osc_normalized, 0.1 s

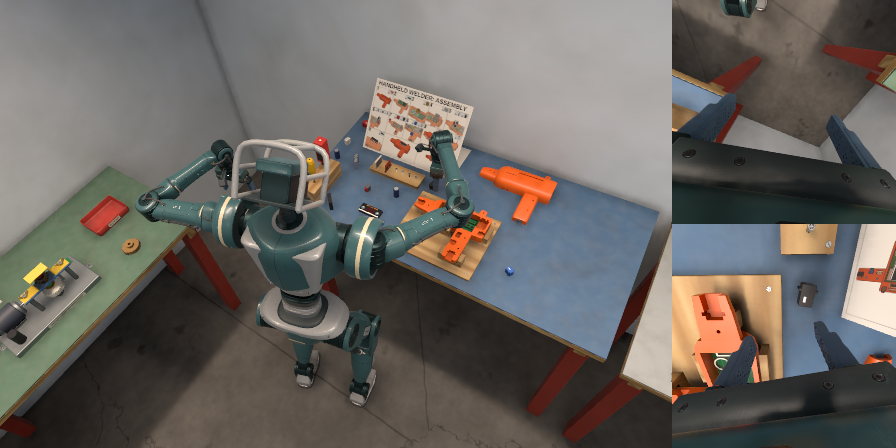R 559 -326 101, 0 0 -100, 100 -4 0, 70. L 299 386 154, 1 0 -100, 1 100 0, 110. Base. Camera -642 -510 1471, 53 29 -80, 33 -94 -12

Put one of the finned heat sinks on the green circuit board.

[0.000, 0.000, 0.000, 0.000, 0.000, 0.000, -0.28, 0.000, 0.000, 0.000, 0.000, 0.000, 0.000, -1.00, 0.007, 0.030, 0.012]
